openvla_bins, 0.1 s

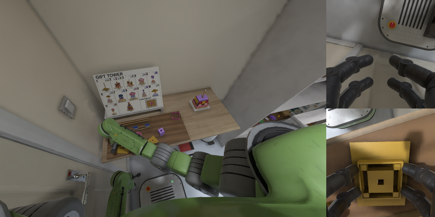R -271 245 743, 0 60 80, -100 -2 1, 56, tips 18 -36 146, 18 36 147, -18 36 147, -18 -36 146. L -225 525 770, 0 60 80, 43 73 -54, 21, tips 18 18 146, 18 -18 147, -18 -18 147, -18 18 147. Base. Head -14 53. Camera 1621, 0 -60 -80

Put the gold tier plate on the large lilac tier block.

128 127 126 128 128 128 82 128 128 128 128 128 128 128 128 128 128 128 128 128 128 128 128 128 128 42 128 128 128 128 128 128 128 128 128 128 128 128 128 128 128 128 128
